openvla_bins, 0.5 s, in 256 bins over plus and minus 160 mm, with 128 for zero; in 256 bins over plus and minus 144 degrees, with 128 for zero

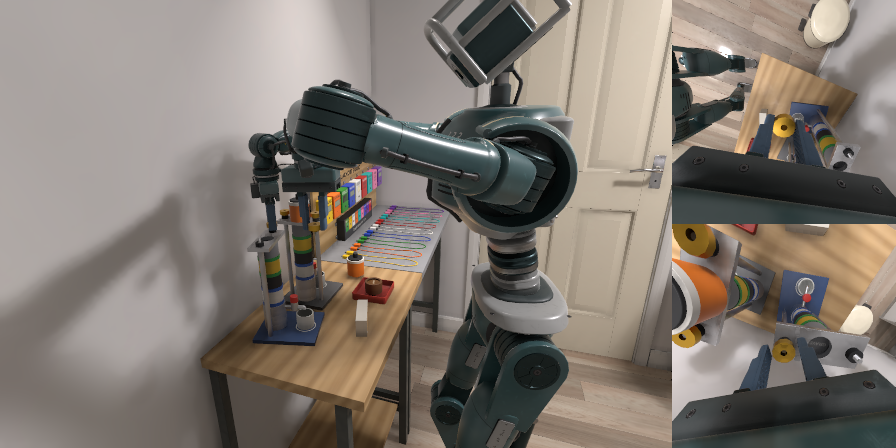R -174 -2 1034, 5 95 32, 24 30 -92, 37. L -44 -1 797, 6 95 31, -97 -2 25, 27. Base. Camera 608, -5 -95 -31

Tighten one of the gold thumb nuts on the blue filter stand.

128 127 128 130 163 140 41 128 128 128 128 128 128 42 128 128 128
